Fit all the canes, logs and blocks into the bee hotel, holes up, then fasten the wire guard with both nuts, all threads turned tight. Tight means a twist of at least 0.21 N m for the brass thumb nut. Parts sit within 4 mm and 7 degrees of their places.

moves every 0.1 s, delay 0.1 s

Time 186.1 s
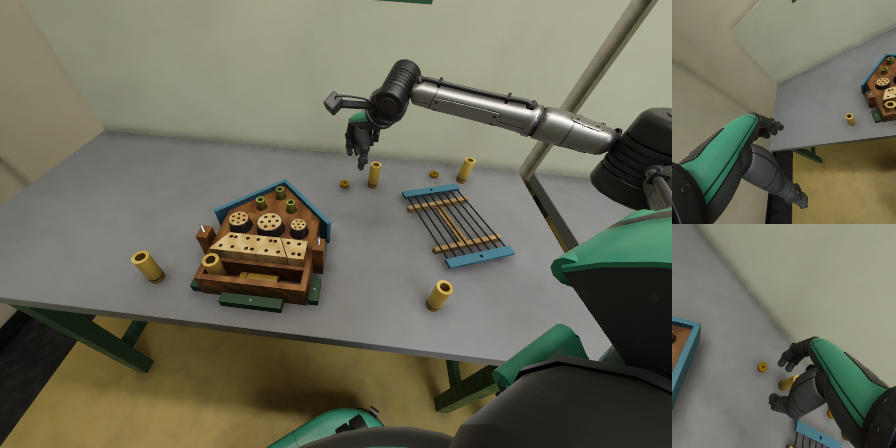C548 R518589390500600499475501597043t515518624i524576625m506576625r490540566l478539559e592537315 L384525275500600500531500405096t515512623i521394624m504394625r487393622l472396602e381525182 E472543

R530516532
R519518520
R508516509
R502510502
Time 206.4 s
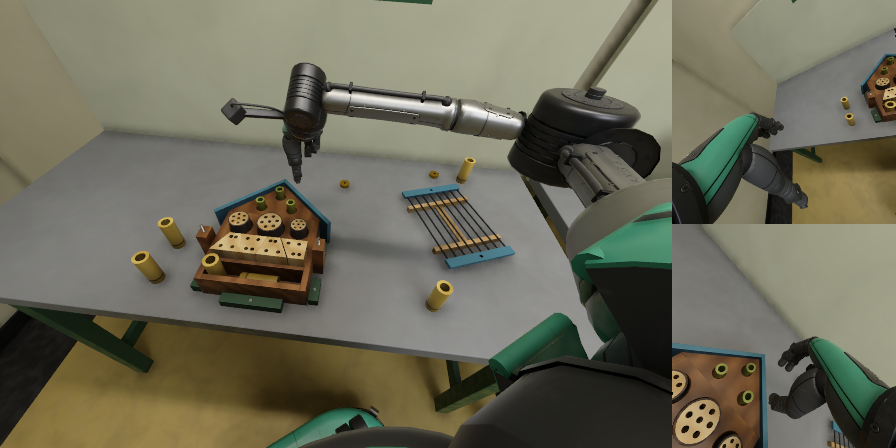C548 R485586372500600500482500598043t515518624i524576625m507576625r490540566l478539560e570537327 L384525275500600500531500405096t515512623i521394624m504394625r487393622l472396602e381525182 E472543

R567501524500502499500
R566501524500502500500
R566501524500503500500
R567501525
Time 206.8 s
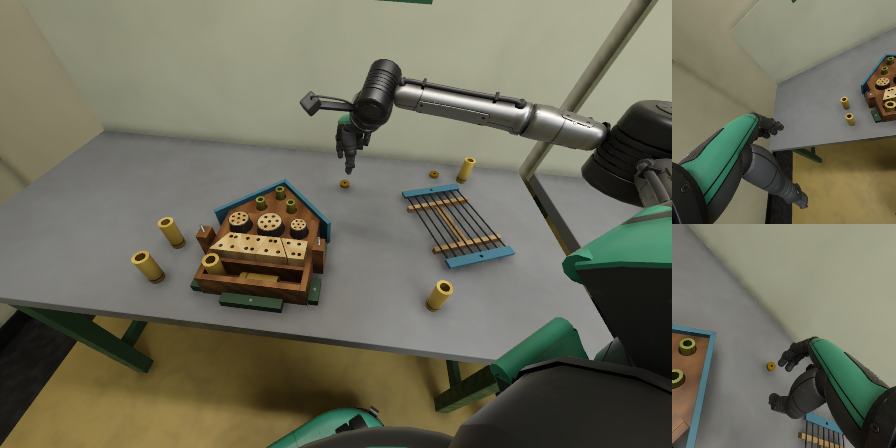C548 R512587382500600500485500599043t515518624i524576625m507576625r490540566l478539560e589536317 L384525275500600500531500405096t515512623i521394624m504394625r487393622l472396602e381525182 E472543

R567502524500502500500
R567501525500502500500
R566501524500502500500
R566501524500502500500
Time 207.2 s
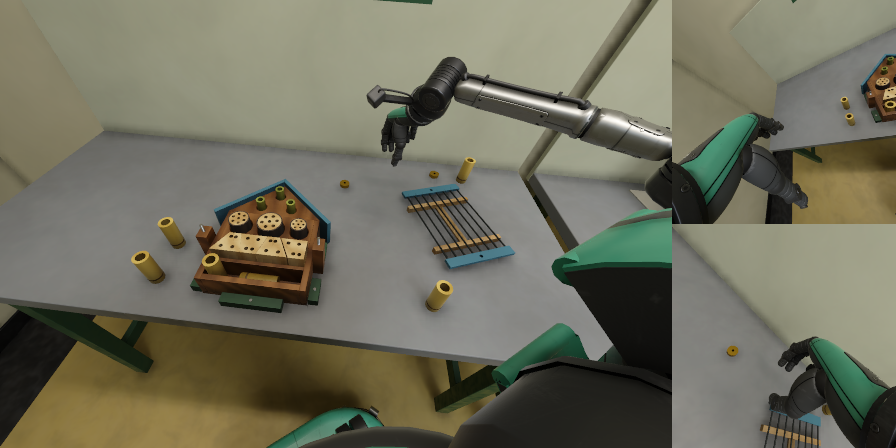C548 R539588392500600500487500599043t515518624i524576625m507576625r490540566l478539560e601535308 L384525275500600500531500405096t515512623i521394624m504394625r487393622l472396602e381525182 E472543

R566502524500502500500
R566501524500502499500
R567501524500502499500
R567502524501502500500
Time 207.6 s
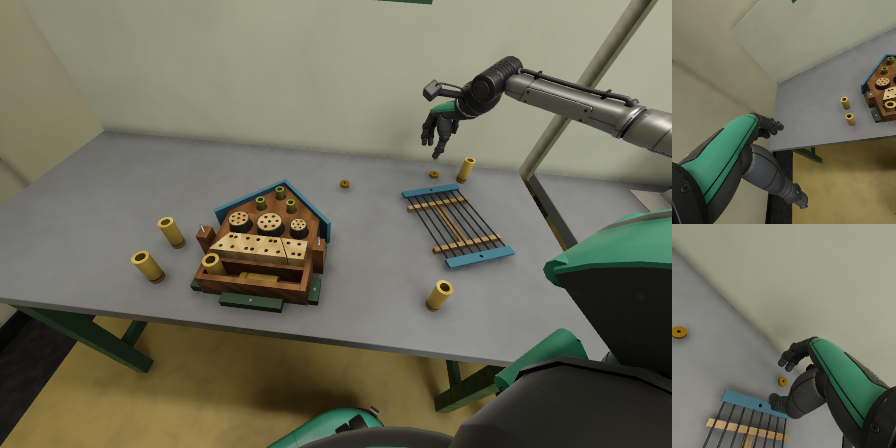C548 R566588402500600499490501599043t515518624i524576625m507576625r490540566l478539560e606533302 L384525275500600500531500405096t515512623i521394624m504394625r487393622l472396602e381525182 E472543

R565503524501502500500
R562506522
R551513518500501499500e490502512
R538518514
